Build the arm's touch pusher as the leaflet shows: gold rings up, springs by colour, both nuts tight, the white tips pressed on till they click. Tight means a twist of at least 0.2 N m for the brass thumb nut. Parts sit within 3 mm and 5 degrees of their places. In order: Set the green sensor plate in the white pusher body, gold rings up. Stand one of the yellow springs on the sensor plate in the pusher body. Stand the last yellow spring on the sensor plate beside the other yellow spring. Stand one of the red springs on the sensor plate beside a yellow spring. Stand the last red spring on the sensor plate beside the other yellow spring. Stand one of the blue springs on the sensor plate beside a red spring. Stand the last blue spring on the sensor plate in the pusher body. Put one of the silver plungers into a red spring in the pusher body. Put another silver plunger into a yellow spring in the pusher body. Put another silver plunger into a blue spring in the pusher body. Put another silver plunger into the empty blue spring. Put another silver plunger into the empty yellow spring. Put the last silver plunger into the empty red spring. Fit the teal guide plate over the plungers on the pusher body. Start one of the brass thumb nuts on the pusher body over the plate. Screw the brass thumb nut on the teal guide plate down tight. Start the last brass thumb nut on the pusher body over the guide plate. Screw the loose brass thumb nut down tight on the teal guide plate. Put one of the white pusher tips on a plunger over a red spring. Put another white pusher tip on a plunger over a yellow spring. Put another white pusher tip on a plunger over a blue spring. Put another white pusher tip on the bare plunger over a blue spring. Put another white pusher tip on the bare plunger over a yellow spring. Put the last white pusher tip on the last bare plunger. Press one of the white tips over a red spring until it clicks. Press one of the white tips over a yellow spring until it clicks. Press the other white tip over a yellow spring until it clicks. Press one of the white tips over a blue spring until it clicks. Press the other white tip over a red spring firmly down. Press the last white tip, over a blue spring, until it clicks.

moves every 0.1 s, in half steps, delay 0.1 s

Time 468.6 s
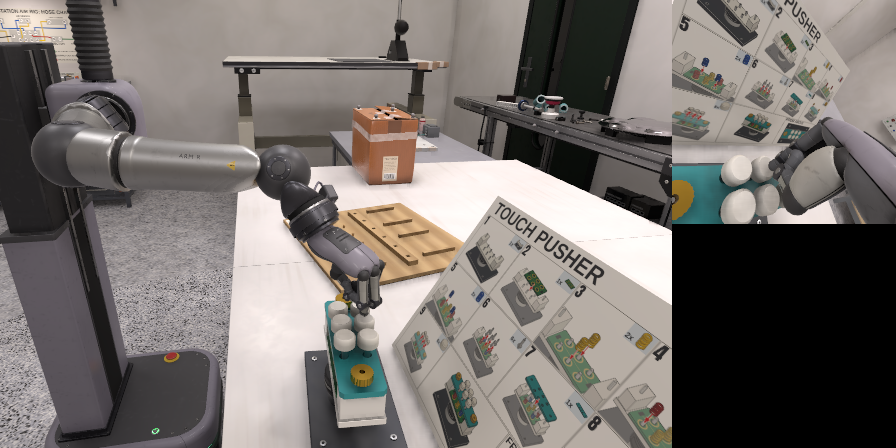C523 R508579369510599497580490441000t518537567i514540605m505537562r492534555e410535394

R499506503
R499510503
R499512503
R497514503
R495518504i500501500
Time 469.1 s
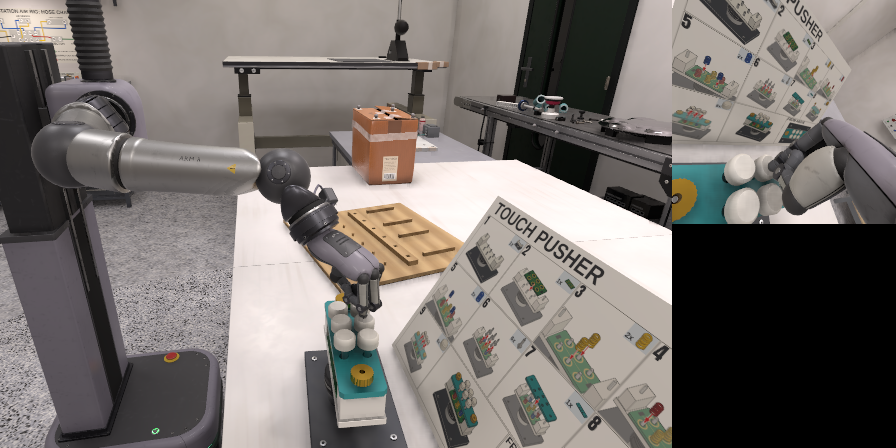C523 R508580369511599497580489441000t518537567i515539604m505537562r492534555e410536394

R494524502
R496526499i500502501
R497524499i500501500
hold
Ri499503501
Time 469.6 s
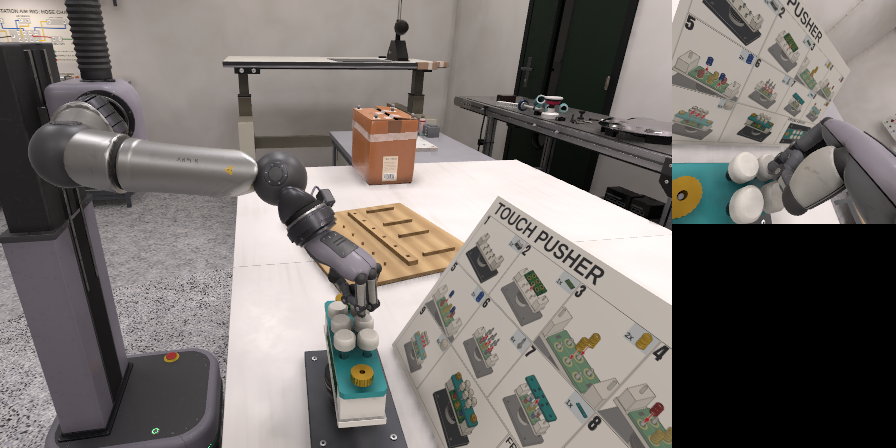C523 R508580369512599497580488442000t518537567i515538604m505537562r492534555e410536394

R497522499i499503501
R499506498
R499490496i499503501
R486480496i499504501
R467476497
